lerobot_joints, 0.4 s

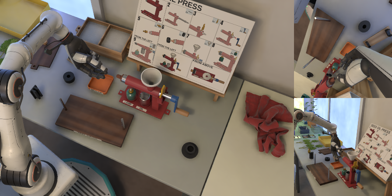R joints -31 24 94 -67 95 -88, 574 71 149, 23 -95 -22, -5 22 -97, 27, tips 21 42 177, 34 90 178, 9 90 178, -14 57 94, -30 56 85. Torso joints 439. Base. Camera 127 -539 1307, 36 29 -89, 62 -78 0
{"j1.pos": -30.9, "j2.pos": 23.9, "j3.pos": 93.7, "j4.pos": -67.3, "j5.pos": 94.8, "j6.pos": -88.0, "grip.pos": 20, "thumb_x.pos": 21.4, "thumb_y.pos": 42.4, "thumb_z.pos": 176.6, "index_x.pos": 33.6, "index_y.pos": 90.3, "index_z.pos": 178.1, "middle_x.pos": 8.8, "middle_y.pos": 90.3, "middle_z.pos": 177.6, "ring_x.pos": -13.7, "ring_y.pos": 57.3, "ring_z.pos": 93.7, "little_x.pos": -30.2, "little_y.pos": 55.5, "little_z.pos": 84.5, "t1.pos": 439.4, "forward.pos": 0.0, "left.pos": 0.0, "turn_left.pos": 0.0}

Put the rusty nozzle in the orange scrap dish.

{"j1.pos": -29.8, "j2.pos": 27.2, "j3.pos": 95.6, "j4.pos": -80.1, "j5.pos": 98.5, "j6.pos": -84.8, "grip.pos": 19, "thumb_x.pos": 21.6, "thumb_y.pos": 42.2, "thumb_z.pos": 176.6, "index_x.pos": 33.5, "index_y.pos": 90.6, "index_z.pos": 177.6, "middle_x.pos": 8.8, "middle_y.pos": 90.4, "middle_z.pos": 177.5, "ring_x.pos": -13.8, "ring_y.pos": 57.2, "ring_z.pos": 92.9, "little_x.pos": -29.9, "little_y.pos": 55.5, "little_z.pos": 84.5, "t1.pos": 439.5, "forward.pos": 0.0, "left.pos": 0.1, "turn_left.pos": 0.0}
